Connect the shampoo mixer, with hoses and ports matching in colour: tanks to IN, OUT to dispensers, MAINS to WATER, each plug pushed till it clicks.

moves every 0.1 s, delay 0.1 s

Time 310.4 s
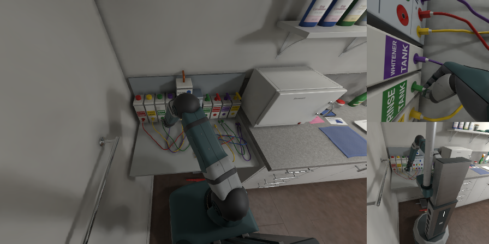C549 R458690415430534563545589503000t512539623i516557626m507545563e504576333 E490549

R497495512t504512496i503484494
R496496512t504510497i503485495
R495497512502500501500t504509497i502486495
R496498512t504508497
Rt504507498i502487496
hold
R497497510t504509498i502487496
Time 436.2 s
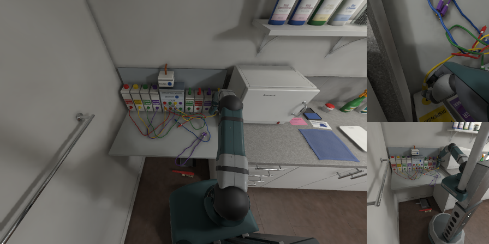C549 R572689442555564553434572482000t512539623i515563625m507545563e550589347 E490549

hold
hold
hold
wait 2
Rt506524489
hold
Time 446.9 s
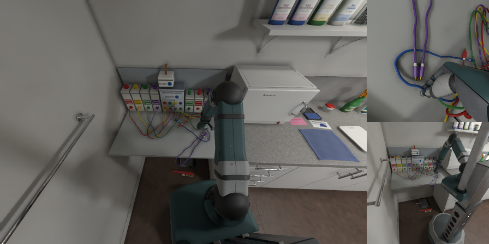C549 R546696401559574531420560510000t513539626i517552626m506543572e538566335 E490549

Rm500500497
Rm500500497
Rm500500497
Rm500500497
Rm500500497
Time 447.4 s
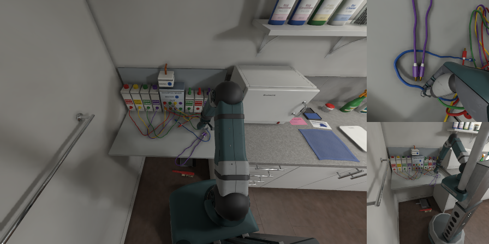C549 R546696401559574531420560510000t513540626i516553626m506543568e538566335 E490549

Rm500500497
Rm500500497
Rt506534485i506469484m500500499
Rt504518493i503484493m500500504
Rt503499498i500502499m500499507
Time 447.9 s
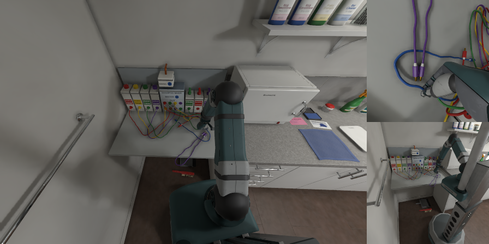C549 R546696401559574531420560510000t513540626i516553626m506544564e538566335 E490549

Rt503491499i499508499m500499508
Rt503490499i499510499m500500506
Rt502491499i498510499m500501504
Rt500497499i499504500
Rt500499500i500500501
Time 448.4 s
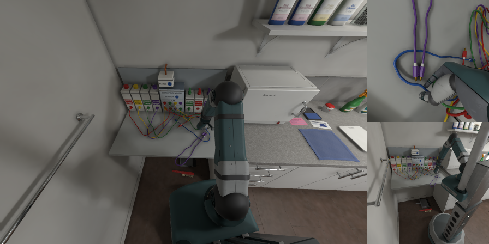C549 R546696401559574531420560510008t515530624i515564625m506543574e538566335 E490549

R500499500t500501501
R498498499
R498497499t500501500
hold
hold
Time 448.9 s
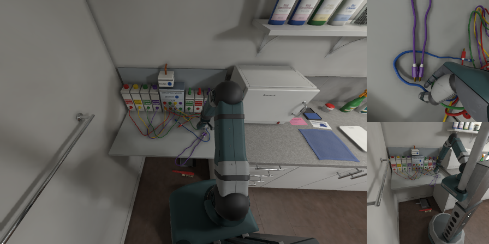C549 R546695400559574531420560510006t515531625i516562626m506544574e538566335 E490549

Rt500505500i501494500
Rt500504500
Rt500504500i501493500
Rt499504500i500493500
Rt499504500i500494499
Rt500504500i501493499
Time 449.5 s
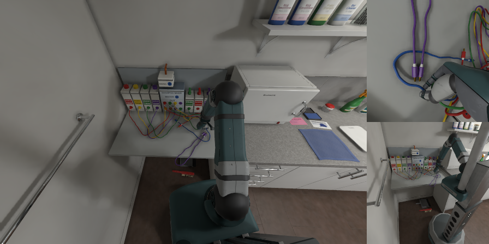C549 R546695400559574531420560510000t515536624i516555626m506544574e538565335 E490549

Rt500506499i501493498
Rt500507499
Rt500506498
Rt501514495i503485494m500500497
Rt502521491i504476490
Rt502524490i505475489m500500497
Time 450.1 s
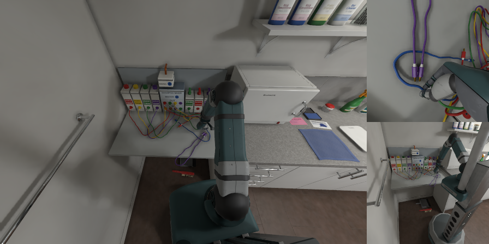C549 R546695400559574531420560510000t515537625i516555626m506544574e538565335 E490549

Rm500500497
Rm500500497
Rm500500497
Rm500500497
Rm500500497
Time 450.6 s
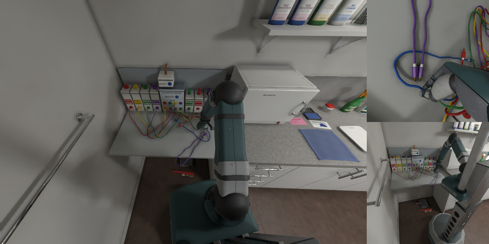C549 R546695400559574531420560510000t516537625i516554626m506544569e538565335 E490549

Rm500500497
Rm500500497
hold
Rm500501498
R500500499t502526489i505473488
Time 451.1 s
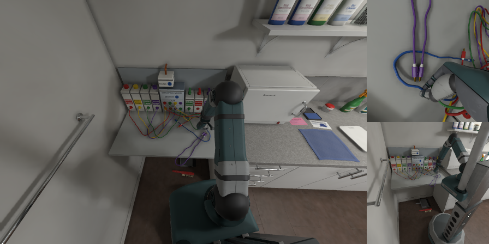C549 R546695400559574531420560510000t516537625i516554626m506544564e538565335 E490549

R502499497500499500500t503528488i506472486
R504497494499498499500i506471486
R508496490497495498500
R511495488495492497500
R513495487494490497500
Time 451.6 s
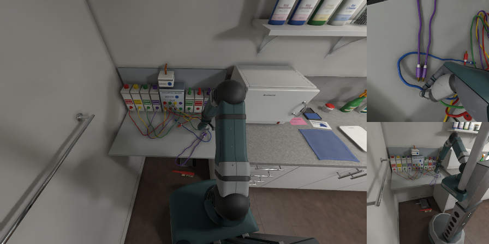C549 R548694397559574532421562504000t516537625i516553626m506545563e539564334 E490549

R514497486494489497500
R515498487493488497500
R515497488493488497500
R515497489493488498500
R514498489493488498500
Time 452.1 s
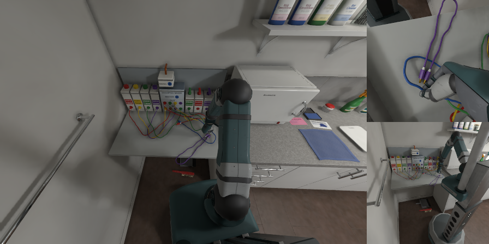C549 R555693391556574536427565481000t516537625i516553626m506545563e542562331 E490549

R513499490494489499500
R511499492495490499500
R507499494496493500500
R504499497498497500500
R502500499
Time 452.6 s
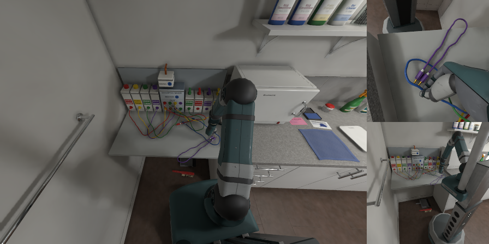C549 R560692387552576538433564463000t516537625i516553626m506545563e545561331 E490549

hold
hold
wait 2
R501499499
R502499498499500500500
R504497495497499500500
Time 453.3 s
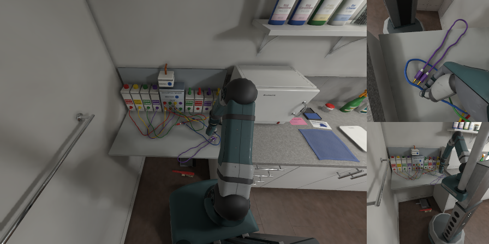C549 R560692387552576538433564463000t516537625i516553626m506545563e545561330 E490549

R505494493496498500500
R507492490494498501500
R508491488493498501500
R509491488493498501500
R509491489494498501500
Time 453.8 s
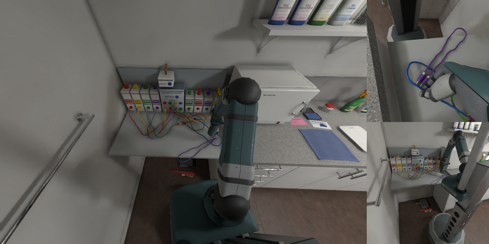C549 R563689382550580533433560455000t516537625i516553626m506545563e548559328 E490549

R508492490494498501500
R506493491495498501500
R504496494497499501500
R502498497498500500500
hold
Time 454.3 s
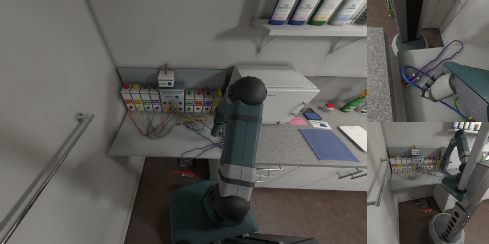C549 R566686378548583528434555449000t516537625i516553626m506545563e549557327 E490549

hold
R500500500500500500500
hold
hold
R501496497499501500500
R501490494497502500500
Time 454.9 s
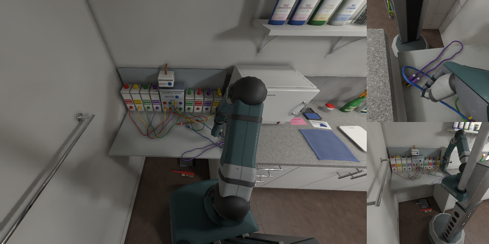C549 R566685378548583527434555449000t516537625i516553626m506545563e549557327 E490549

R500482493494503501500
R498477493491504501500
R496475495488505501500
R495476496487505501500
R494477497486505501500
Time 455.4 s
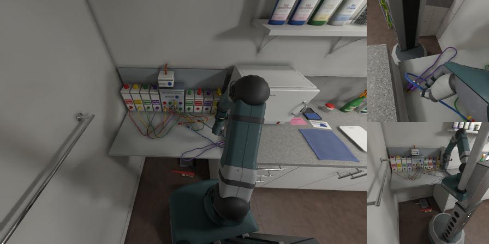C549 R566677375548586514430548446000t516537625i516553626m506545563e549555324 E490549

R494477498485505500500
R493477499485505500500
R493478500485505499500
R492479500485504499500
R492480500486504498500
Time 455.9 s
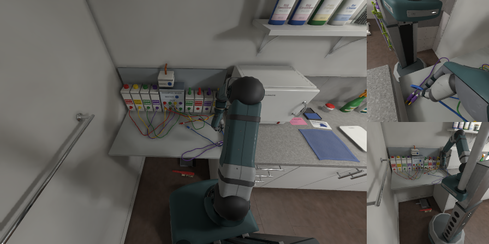C549 R563665373548587488426533442000t516538625i516554626m506545563e548558328 E490549

R492481499486504498500
R492481499486504498500
R493483500486503498500
R493485500488503498500
R495490499492502498500
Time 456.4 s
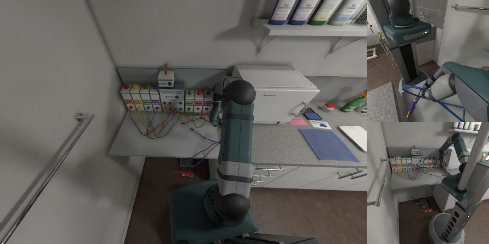C549 R559654372550579464423522440000t516538625i516553626m506545563e546564333 E490549

R497495499495501499500
R499498499
hold
hold
hold
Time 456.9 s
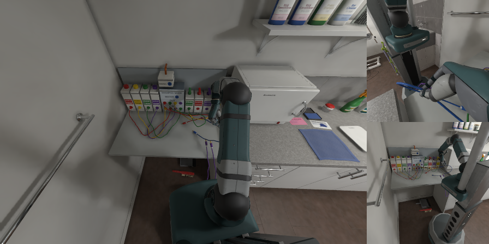C550 R558651372551575457422518440000t516538625i516553626m506545563e545567335 E490549

hold
hold
hold
hold
hold
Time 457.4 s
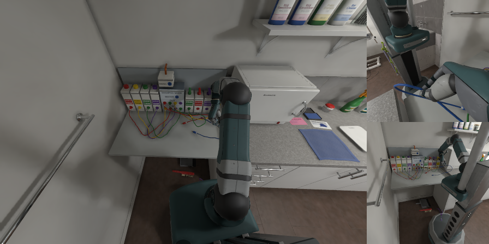C549 R558651372551575457422518440000t516538625i516553626m506545563e545567336 E490549

hold
hold
hold
hold
hold
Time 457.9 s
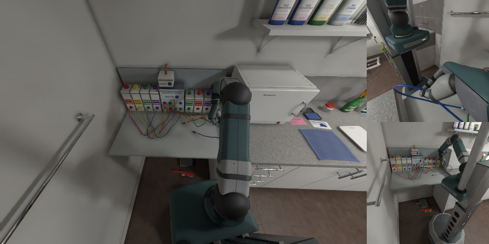C549 R558651372551575457422518440000t516538625i516553626m506545563e545567336 E490549

hold
hold
hold
hold
hold
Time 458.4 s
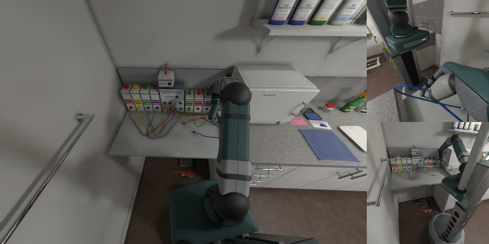C549 R558651372551575457422518440000t516538625i516553626m506545563e545567336 E490549

hold
hold
hold
hold
hold
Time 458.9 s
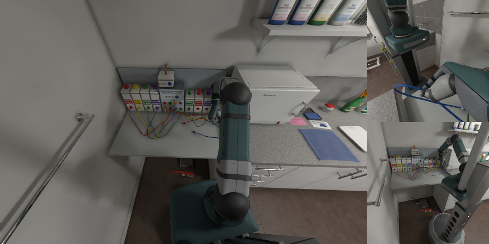C549 R558651372551575457422518440000t516538625i516553626m506545563e545567336 E490549

hold
hold
hold
hold
hold
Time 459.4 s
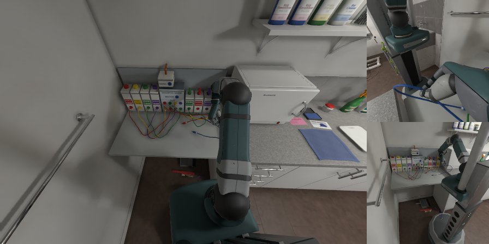C549 R558651372551575457422518440000t516538625i516553626m506545563e545567336 E490549

hold
hold
hold
R498496501501499500500
R495490504
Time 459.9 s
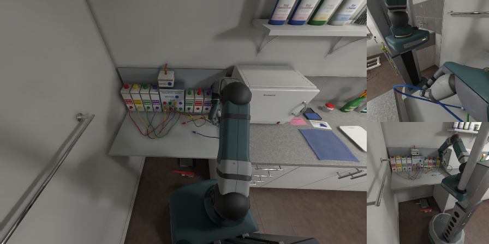C549 R558651372551575457422518440000t516538625i516553626m506545563e545567336 E490549

R492483506502498500500
R490478508504497500500
R490474507505497499500
R491473506505498499500
R493472505506498499500
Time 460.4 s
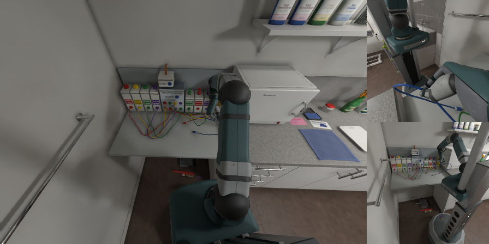C550 R554642375553576462425521438000t516537625i516553626m506545563e543564333 E490549

R493472505507498500500
R494471503507499500500
R494471502507499499500
R495473502507499499500
R495476501507499500500
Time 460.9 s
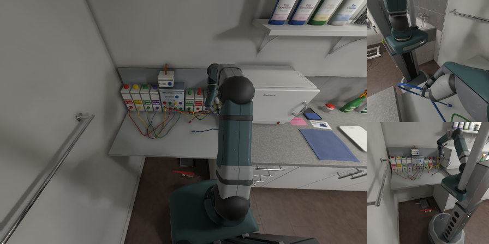C550 R551628378554579472426529439000t516537625i516553626m506545563e541557326 E490549

R497484500
R499491499502500500500
R500496498
hold
hold
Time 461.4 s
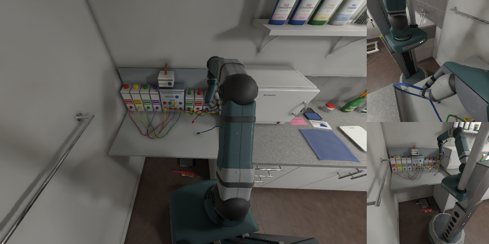C550 R549622379555581478427533440000t516537625i516553626m506545563e540553323 E490549

hold
hold
hold
hold
R499497497
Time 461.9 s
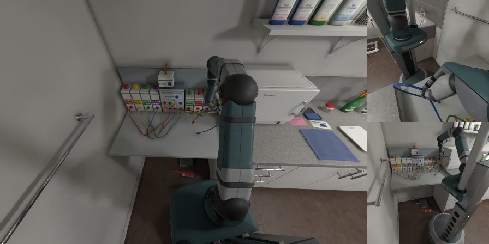C550 R549622379555581478427533440000t516537625i516553626m506545563e540553323 E490549

R497497496501499500500
R492494491
R487492486502499499500
R484490482502499498500
R482491483502498498500
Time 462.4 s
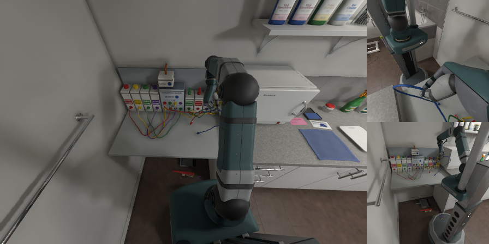C550 R546620376556581480428535440000t516537625i516553626m506545563e538551320 E490549

R483491484502498499500
R483491484502498499500
R485491484502498499500
R487492487501498499500
R493495492
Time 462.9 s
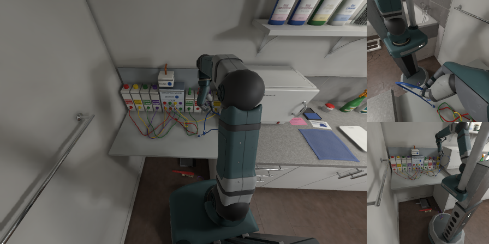C549 R537615367559579485432539439000t516537625i516553626m506545563e534543309 E490549

R498498496
R500499499500500500500
hold
hold
R501500500
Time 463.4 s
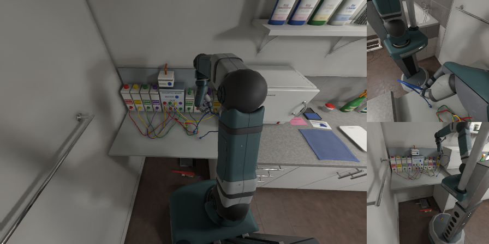C549 R535614365559579486432540438000t516537625i516553626m506545563e534543307 E490549

hold
hold
hold
hold
hold
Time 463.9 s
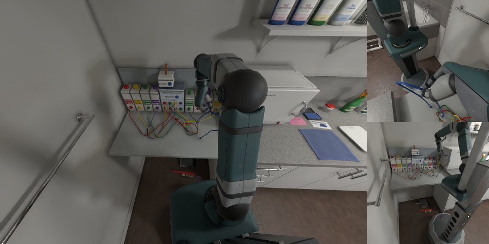C549 R535614365559579486432540438000t516537625i516553626m506545563e534543307 E490549

hold
hold
hold
hold
hold
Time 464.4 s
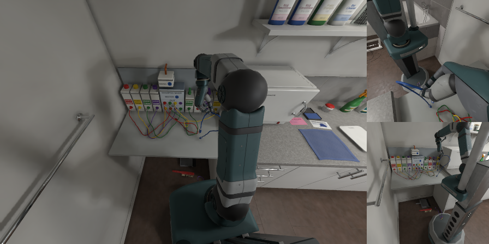C549 R535614365559579486432540438000t516537625i516553626m506545563e534543307 E490549

hold
hold
R491501500501497500500
R480502499501494501500
R469505499503489501500
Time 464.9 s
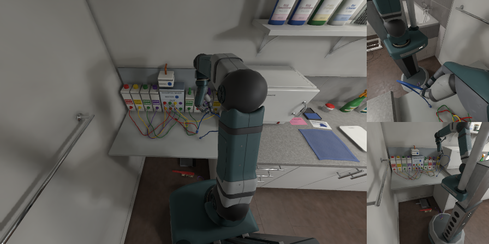C549 R534614365559579487433540437000t516537625i516553626m506545563e533543307 E490549

R462509498504486503500
R461512498506485504500
R462513498506485504500
R464514498507485505500
R465515498507484505500
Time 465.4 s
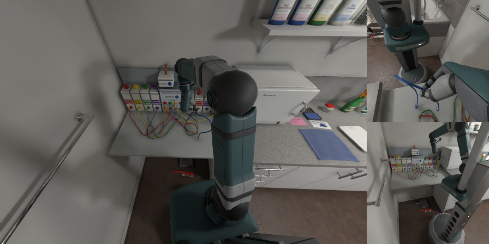C549 R515619365557582507447543427000t516537625i516553626m506545563e527542304 E490549

R465516498507484506500
R465516498507485506500
R465517499507485506500
R465517499507485506500
R465518499507485506500
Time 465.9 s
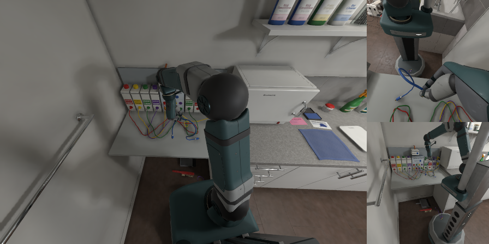C549 R494627364543584531465548420000t516537625i516553626m506545563e521541300 E490549

R464519499508485507500
R463520499508485507500
R462520499507485507500
R461520499507485506500
R459520499507485507500
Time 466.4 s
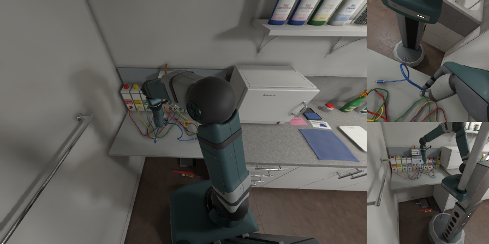C549 R474637364523583551481555419000t516537625i516553626m506545563e515542298 E490549

R458520499507486506500
R458520499506487506500
R457519500506488505500
R458517500505489505500
R466512500503492503500
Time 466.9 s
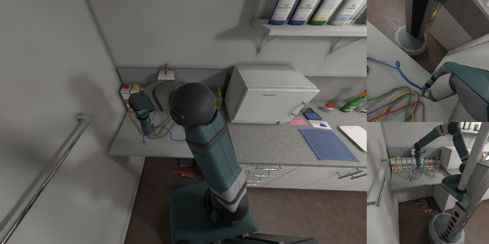C549 R451648364501578563494562422000t516537625i516553626m506545563e505547300 E490549

R475507500502495502500
R487503500
hold
hold
hold
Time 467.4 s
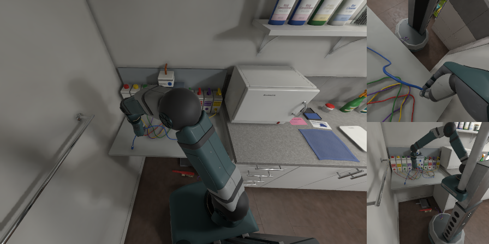C549 R440651364493576565498565424000t516537625i516553626m506545563e500550301 E490549

hold
hold
R500500500
hold
hold
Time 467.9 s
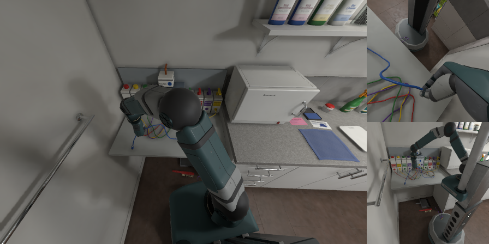C549 R440651364493576565498565424000t516537625i516553626m506545563e500550301 E490549

hold
hold
hold
hold
hold
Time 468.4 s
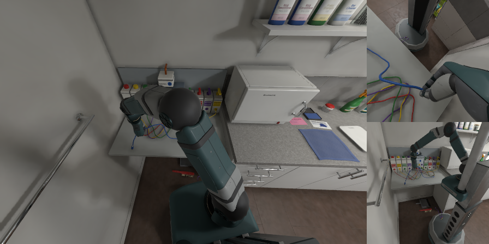C549 R440651364493576565498565424000t516537625i516553626m506545563e500550301 E490549

hold
hold
hold
R500497506500501500500
R501496512500502500500
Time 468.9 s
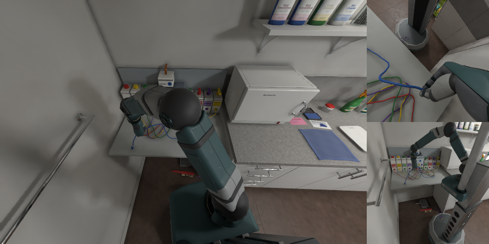C549 R440651364493576565498565424000t516537625i516553626m506545563e500550301 E490549

R503500517500504500500
R504506518500505500500
R505515514500506500500
R506524508500506500500
R506530503500505500500
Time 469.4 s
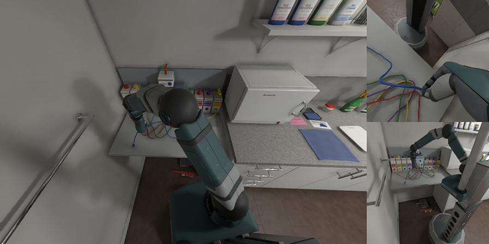C549 R441653371498576565493564424000t516537625i516553626m506545563e498554306 E490549

R506533499500503500500
R505534496500502500500
R505532495500502500500
R504526495
R502519496
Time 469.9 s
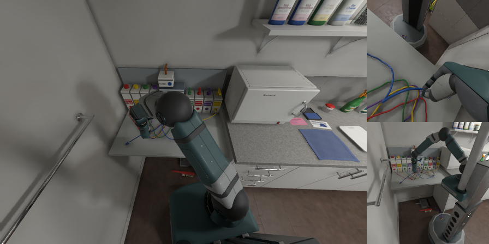C549 R444671371502577564488564424000t516537625i516553626m506545563e494560311 E490549

R501509498
R500503499
hold
hold
hold
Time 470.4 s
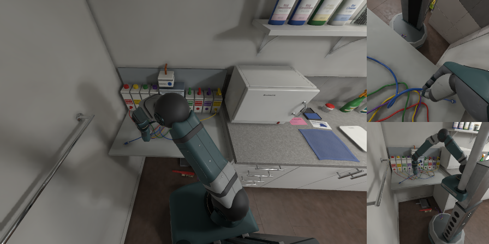C549 R445675370502576564488564424000t516537625i516553626m506545563e493561311 E490549

R500500500
R501502499
R502508498500498500500
R502515497500496500500
R503520496501494500500
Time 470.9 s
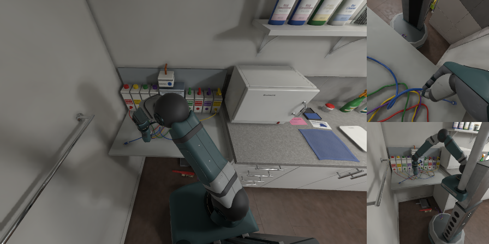C549 R445677370500576564489564424000t516537625i516553626m506545563e493561311 E490549

R503523495501493500500
R504525494501493500500
R503527494501493500500
R503526496501494500500
R503524496500495500500
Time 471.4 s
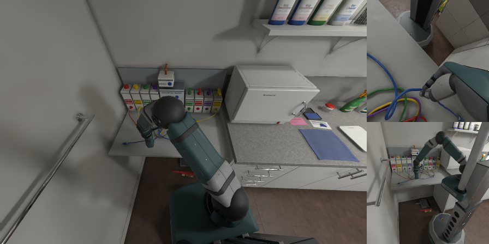C549 R446690367493575565498565424000t516537625i516553626m506545563e490565314 E490549

R502518498
R500512499500499500500
R500505500
hold
hold
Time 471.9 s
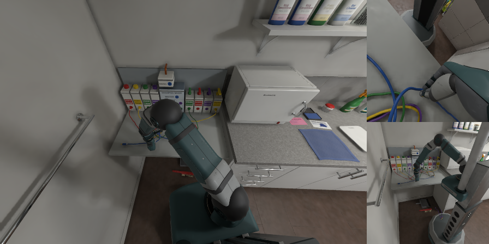C549 R447697366491575565501565424000t516537625i516553626m506545563e488570316 E490549

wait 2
Rt502525489i505475488
Rt501511495i502490495m500499504
Rt500494499i500508499m500500506
Rt500488500i499515500m500498507
Rt500486500i499515499m500500504
